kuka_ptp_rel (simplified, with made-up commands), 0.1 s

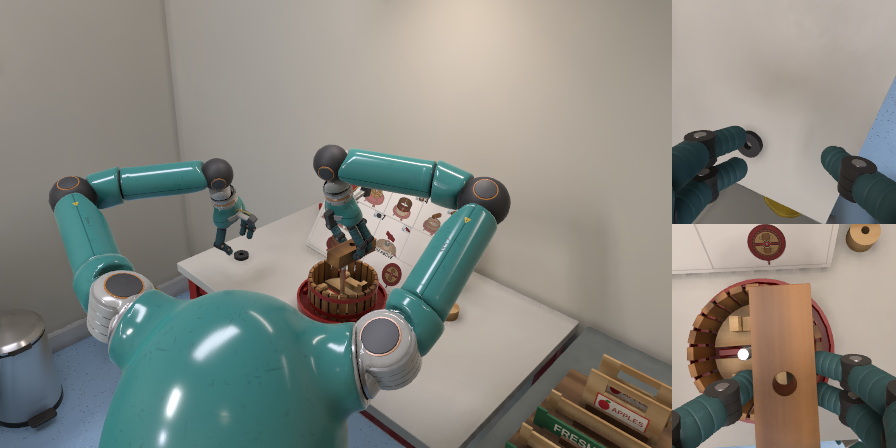R joints 140 60 -81 114 105 -98 -154, 448 -107 219, 27 -16 -95, -55 -84 -1, 32, tips 0 -24 144, 12 25 146, -12 25 146. L joints 114 76 -72 113 87 -82 43, 541 201 129, 35 -2 -94, -87 36 -33, 48, tips 0 33 145, 12 -33 147, -12 -32 146. Torso joints 400. Base. Camera -626 -280 882, 86 17 -49, 21 -98 4

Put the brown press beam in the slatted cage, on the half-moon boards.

R: PTP_REL {A1 -0.44, A2 -1.34, A3 -0.26, A4 -1.81, A5 -0.66, A6 -0.05, A7 -1.03}
R: GRIP(17.5)
L: PTP_REL {A1 -0.04, A2 0.00, A3 -0.01, A4 -0.07, A5 0.00, A6 0.04, A7 -0.08}
L: GRIP(48.4)
